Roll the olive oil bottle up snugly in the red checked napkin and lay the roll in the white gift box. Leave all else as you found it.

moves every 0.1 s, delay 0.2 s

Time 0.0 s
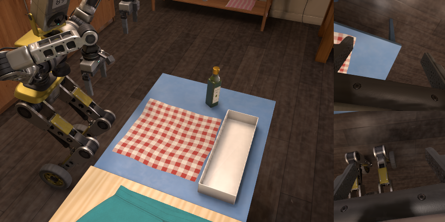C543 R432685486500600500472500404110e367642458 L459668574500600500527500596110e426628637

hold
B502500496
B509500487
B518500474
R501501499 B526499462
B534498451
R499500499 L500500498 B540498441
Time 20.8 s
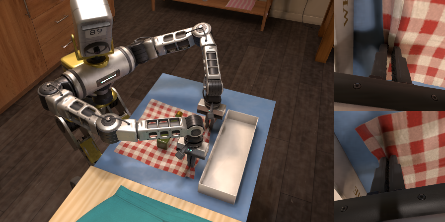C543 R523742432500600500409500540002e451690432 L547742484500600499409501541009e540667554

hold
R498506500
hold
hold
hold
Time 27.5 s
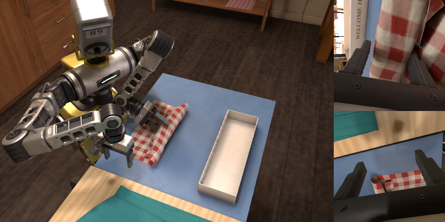C543 R458712414500600501409499541080e390675401 L498733473580548464456588519059e494646497

L497499501501499500504
L492495504
L489491505502500504511
L489487505505500511500
L494489503509500521509
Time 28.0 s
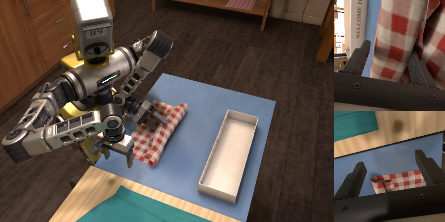C543 R458712413500600501409499541080e390675401 L496732474580549465455587520068e493646497

L501494500513500529500
L505500498515500534503
L505506497515500535500
L504511497514500534500
L503514498514500532500
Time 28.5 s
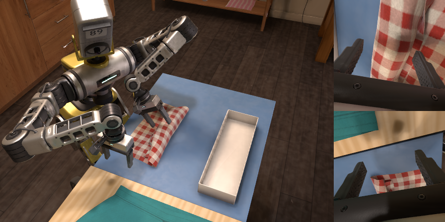C543 R458712414500600501409499541080e390675401 L495729475546586480421550535080e517642519

L502513499511501526500
L501509500507501517500
L500505500504500509460
L500502500502500503460
L500500500500500500460
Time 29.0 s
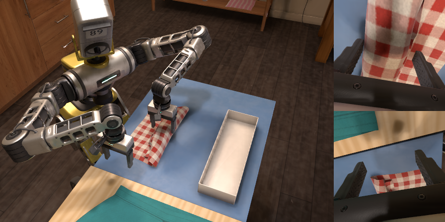C543 R458712414500600501409499541080e390675401 L496735474501600499409501541079e534659532

L500500501500500500490
L501500500499500496490e496492498
L501499500496500489490
L502498499492500480500
L503497499488500472500
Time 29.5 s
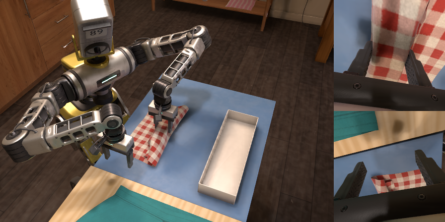C543 R458712414499600501409499541080e390675401 L496735474504600499409504541050e534659532

L503498499486500467500
L503498499485500465500
L504500499485500466500
L504501499486500467500
L503501498488500473500
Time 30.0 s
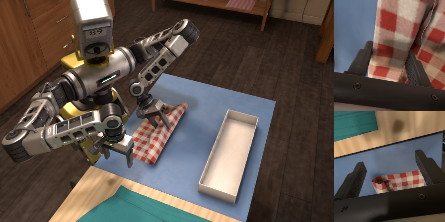C543 R458712414499600501409499541080e390675401 L498733474556579475428561532050e519645518

L501501498491500482500
L501501499495500490510
L501501500499500496506
L501500500500500499500
hold
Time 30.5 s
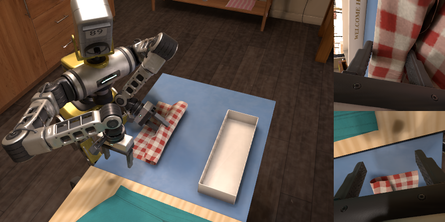C543 R458712414500600501409499541080e390675401 L498733473580548464456588519058e497648497

L497499502501500500504
L492496504
L489491505502500504512
L488487505505500512500
L494488503509500521509
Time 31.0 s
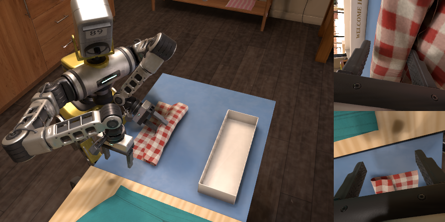C543 R458712414500600501409499541080e390675401 L496732474580549464456587521068e496648497

L501494500513500529500
L505501497515500533503
L505506497515500535500
L504510498514500534500
L503514499514500532500
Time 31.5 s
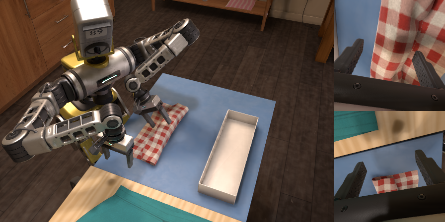C543 R458712414500600501409499541080e390675401 L495729475546586480421551535080e519645519

L502513499511501526500e520527515
L501509499507501517500
L500505500504500509460
L500502500502500503460
L500500500500500500460
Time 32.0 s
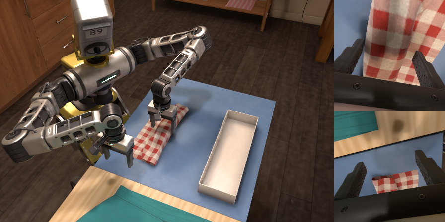C543 R458712414500600501409499541080e390675401 L496735474501600499409501541080e534660532

L500500500500500500490
L500500500499500496490
L501499500496500489490
L502498500492500481500
L504497499488500472500
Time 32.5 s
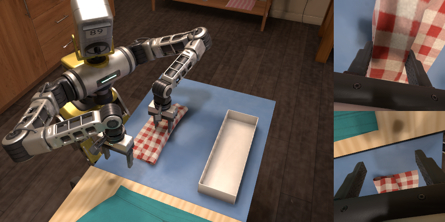C543 R458712414499600501409499541080e390675401 L496735474504600499409504541050e535660532

L504498499486500467500
L504499498485500465500
L504501499485500465500
L503502499486500466500
L503501499488500473500
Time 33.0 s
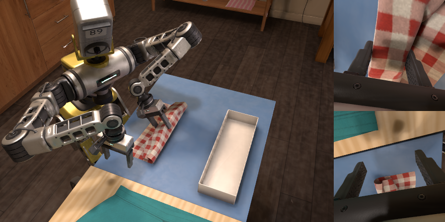C543 R458712414499600501409499541080e390675401 L498733473555580476427560533050e521648519

L502501499491500481500
L502501499495500489510e477507481
L501501499499500496506
L501501500
hold
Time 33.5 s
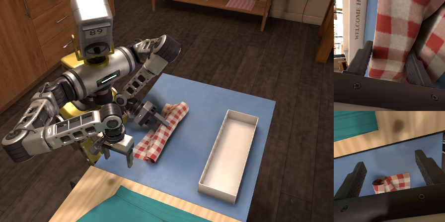C543 R458712414500600501409499541080e390675401 L498733473580548464456588519059e500650497

L497499502500500500504
L492495504
L488491505502500504510
L489487505505500511500
L494488503509500520509
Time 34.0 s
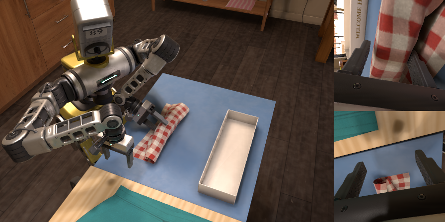C543 R458712414500600501409499541080e390675401 L496732474579549464455587520068e499650497

L501493500513500529500
L505501497515500534500
L505507497516500535500
L504511498515500534500
L503514499514500532500
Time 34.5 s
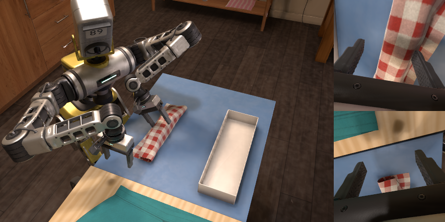C543 R458712414500600501409499541080e390675401 L495729475546586480421550535077e521647519

L502513499511501526503
L501509499507501517500
L500504500504500509500
L500502500
hold
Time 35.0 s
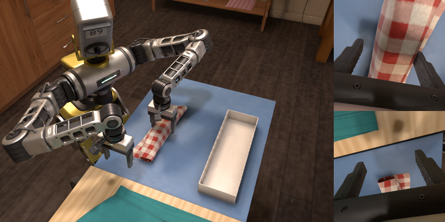C543 R458712414500600501409499541080e390675401 L496735474501600499409501541080e536663532

hold
hold
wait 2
L500499500500500500460
L500499500500500500460
L500500500500500500460
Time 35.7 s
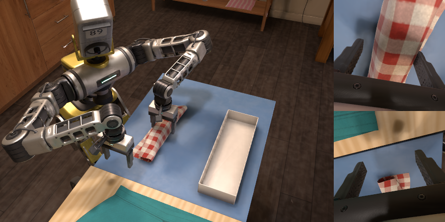C543 R458712414500600501409499541080e390675401 L496735474500600500409500541080e536664532

L500501500500500500490
L501500500498500497490
L502499499495500490490e493486496
L502498499492500481500
L503497499489500472500
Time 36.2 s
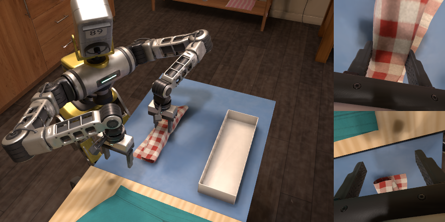C543 R458712414499600501409499541080e390675401 L496735474504600498409504541050e536663532

L504498499486500467500
L504499499484500465500
L504500499485500465500
L504501499486500467500
L502501499488500473500
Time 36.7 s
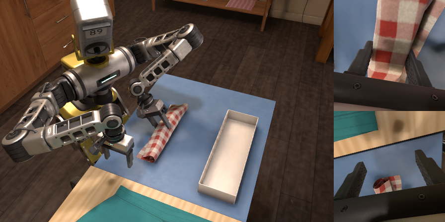C543 R458712414499600501409499541080e390675401 L498733474555580475427561533050e523650519

L501501499491500481500
L501501499495500489510
L501500499498500496506
L500502500
hold
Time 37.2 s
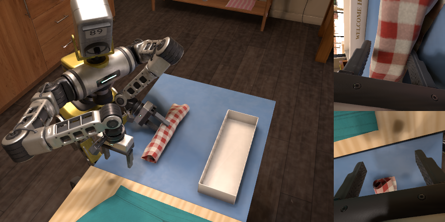C543 R458712414500600501409499541080e390675401 L498733473580548464456588519059e503653497

L497499502501500500504
L492495504
L488491505502500505510
L489487505505500512500
L494489503509500520508
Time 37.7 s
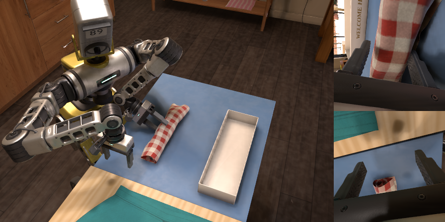C543 R458712414500600501409499541080e390675401 L496732474580549464456587520069e502653496

L501494500513500529500
L505500498515500534503
L505506498516500535500
L503511498515500534500
L503514498514500532500
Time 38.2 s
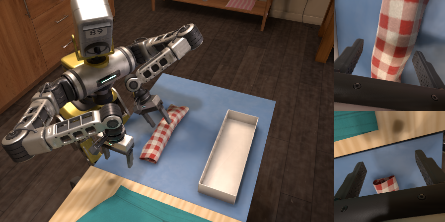C543 R458712414500600501409499541080e390675401 L495729475546586480421550535080e523650519

L502513499511501526500
L501509499507501517500
L500505500504500509460
L500502500501500503460
L501501500500500500460
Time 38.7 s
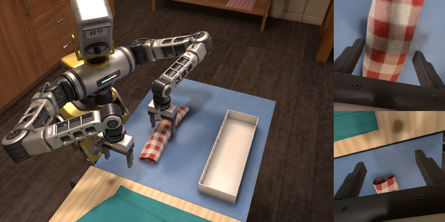C543 R458712414500600501409499541080e390675401 L496734474501600499409501541075e536665532

L500500500500500499490
L500500500499500496490e497493498
L501499500495500490490e494487496
L502498499492500481500
L504497499488500472500
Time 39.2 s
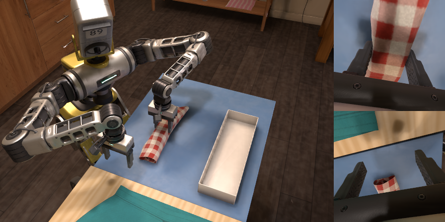C543 R458712414499600501409499541080e390675401 L496735474504600498409504541051e536665532

L504498499486500466500
L504499499485500464500
L504500499485500465500
L504502498485500467500
L503501498488500473500
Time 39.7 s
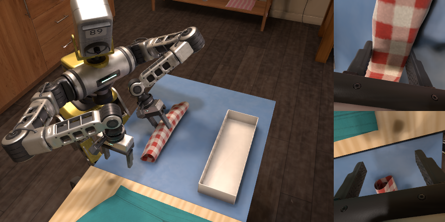C543 R458712414499600501409499541080e390675401 L498733474556579476428561533051e525653518

L501501499492500482500
L501501499495500489510
L500500500498500495505
hold
hold
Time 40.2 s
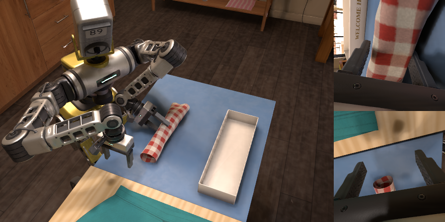C543 R458712414500600501409499541080e390675401 L498733473580548464456588520060e506655497

L498499501500500501503
L492494504e491492500
L489489505502500504512e494484507
L488487505506500511500
L494489503509499520509
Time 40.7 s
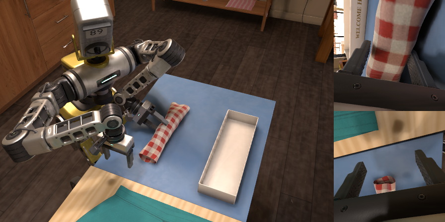C543 R458712414499600501409499541080e390675401 L496732474579549464455587520068e504654497

L501494500513500529500
L505500498515500534500
L505507498515500535500
L504511498515500534500
L503514498514501532500
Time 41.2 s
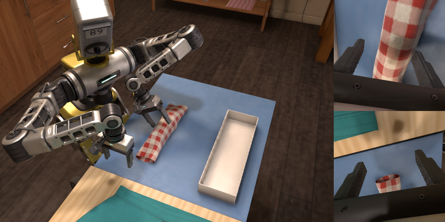C543 R458712414500600501409499541080e390675401 L495729475546586480421550535077e523651518

L502513499511501526503
L501509499507500517500
L501505500504500509460
L500502500501500503460
L500500500500500500460
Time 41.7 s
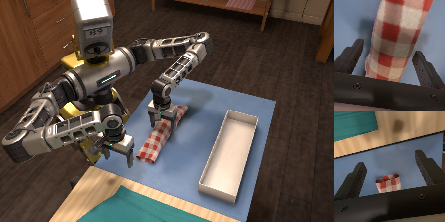C543 R458712414500600501409499541080e390675401 L496735474501600499409501541076e537666532

L500500500500500499490
L500500500498500496490
L501498499495500490490e494487496
L502498499492500481500
L503497499488500472500
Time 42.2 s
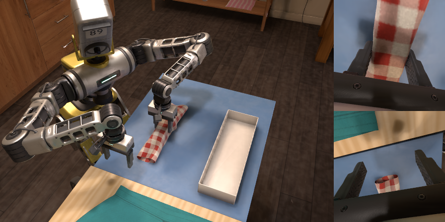C543 R458712414499600501409499541080e390675401 L496735474504600498409504540050e537667532

L504497499486500467500
L504499499485500464500
L504500499485500465500
L504501499486500467500
L503501499488500473500
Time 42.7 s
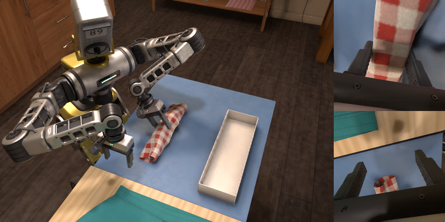C543 R458712414499600501409499541080e390675401 L497733474556579475428561533050e525654518

L501501499492500481500e464505466
L501501499496500489510e474500480
L501501500498500496506
hold
hold
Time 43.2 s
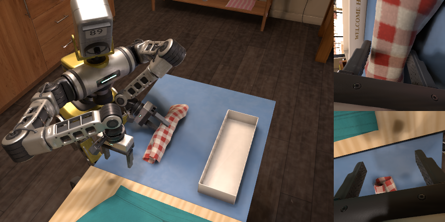C543 R458712414500600501409499541080e390675401 L498733473580548464456588520060e505655497

L497498501501500500503
L492494503
L489490505502500504512e497486507
L489487505505500511500e505475521
L493489503509499520521e528478538
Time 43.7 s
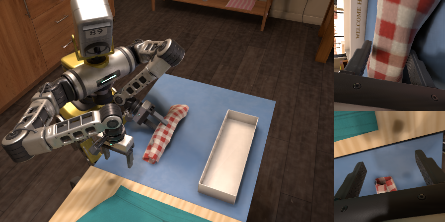C543 R458712414499600501409499541080e390675401 L496732474579549464455587521056e504654497

L500496500513499529500e551493554
L505503498515500534513
L505510498515501535500
L504515498514501534500
L503519498514500532500
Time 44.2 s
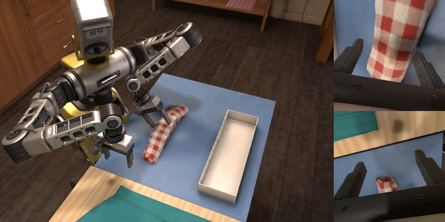C543 R458712414500600501409499541080e390675401 L495729475546586480421550535080e521649518

L502517499511500526500
L501512499507500517500
L501506500504501509500
hold
L500501500
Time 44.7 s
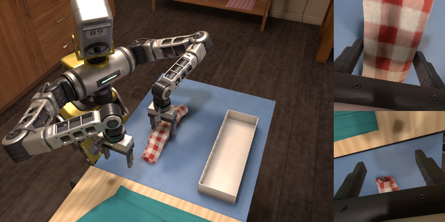C543 R458712414500600501409499541080e390675401 L496737474501600499409501541080e536665531

hold
hold
L500500500500500500460
L500500500500500500460
L500500500500500500460
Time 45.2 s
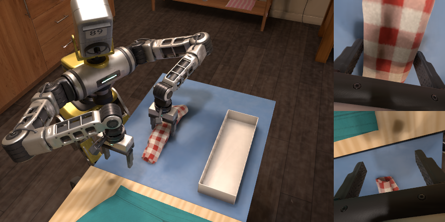C543 R458712414500600501409499541080e390675401 L496738474500600500409500541078e537666532

L501500500500500500490
L502495500500500500490
L506487498500500500490
L512477494
L518468492500500499500e497486506
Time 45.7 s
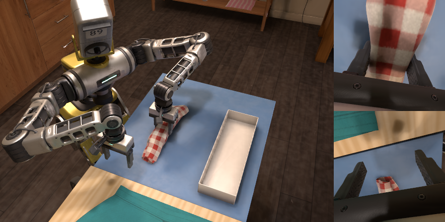C543 R458712414499600501409499541080e390675401 L497737474499600500409499541051e537666532

L525465489e497487506
L531466486500499498500e497490504
L535469484499499498500e497492501
L537471483e497494498
L539476482499500498500e497497494
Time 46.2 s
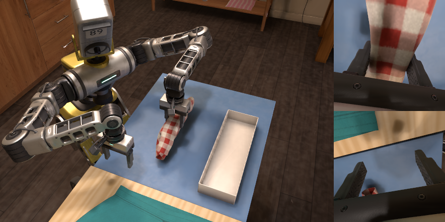C543 R458712414499600501409499541080e390675401 L510720468501600500409501540051e536661535

L541482481e496498490
L543488480500499498500
L545494479499499497500
L545498478
L545500478499500498500
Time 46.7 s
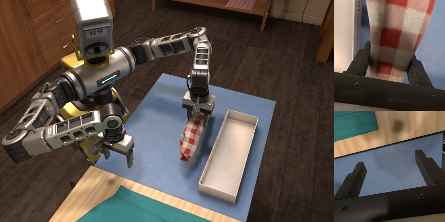C543 R458712414499600501409499541080e390675401 L532711457504600499408504540051e534660531

L544500479499499497500
L542500480
L534499484499500498500
L523499489
L513498494
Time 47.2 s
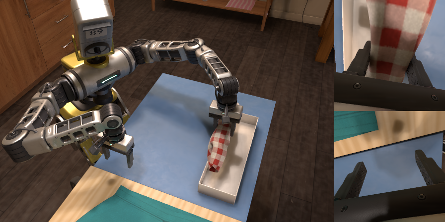C543 R458712414499600501409499541080e390675401 L556711446506600497408507539051e530665517

hold
hold
hold
L500498500
hold
hold
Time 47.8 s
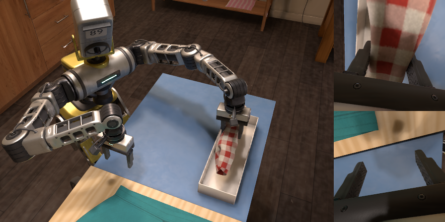C543 R458712414499600501409499541080e390675401 L561711444508600497408508539051e526667510

L499508500
L499518500501500501500
L499528501502499503500
L499532501501500503500
L502532499501500502500
L506527498
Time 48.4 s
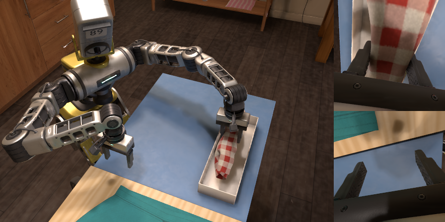C543 R458712414499600501409499541080e390675401 L560719444506600498408506539051e527671510

L508522497
L509517496500500500500
L508513496
L506508497
L503503499
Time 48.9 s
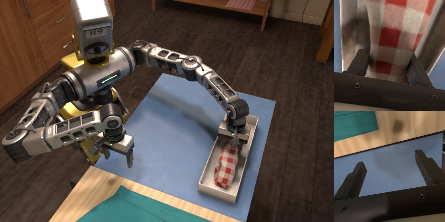C543 R458712414499600501409499541080e390675401 L564734443503600499408503539051e526680506

hold
hold
hold
L501501500499500500514
hold
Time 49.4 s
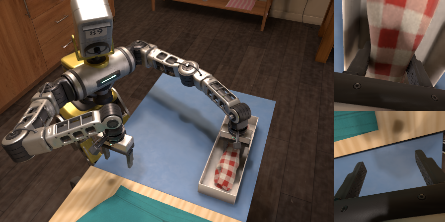C543 R458712414500600501409499541080e390675401 L565736442503600499408503539051e523683502

L500501500
L500499499
hold
L499500500
hold
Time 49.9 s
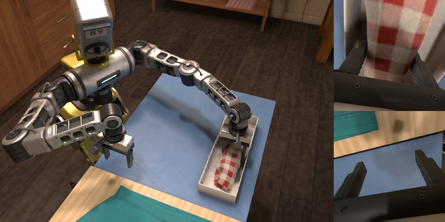C543 R458712414499600501409499541080e390675401 L565736442503600498408504539065e524682503

hold
hold
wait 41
L500495500
L499487500500500499500
L498478501
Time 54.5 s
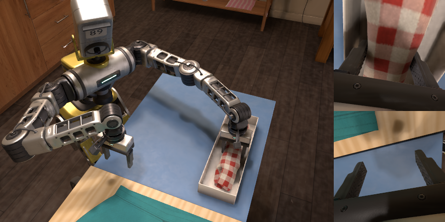C543 R458712414500600501409499541080e390675401 L565736442503600498408504539065e524682503

L497472502499500498500
L492467503499500498503
L486465507499500498500
L476466511500500500508
L467470515e509473528
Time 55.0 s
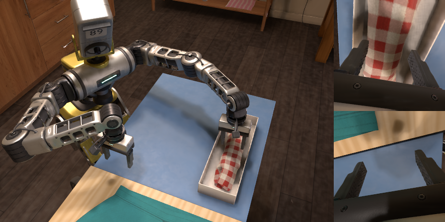C543 R458712414499600501409499541080e390675401 L562722443507600497408507539065e526675508

L461474517501500502513
L461476518501500503500
L468480514501500503500
L478487510
L487493505
